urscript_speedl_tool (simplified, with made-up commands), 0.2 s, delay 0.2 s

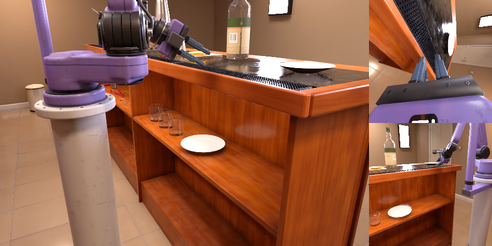R 50 78 805, 85 51 16, 50 -86 9, 24. Camera 1126, -1 32 95, 100 2 0

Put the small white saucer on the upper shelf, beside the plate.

speedl(in_tool([-0.064, 0.128, 0.189, 0.00, 0.00, 0.00]), a=5)
rq_move(190)
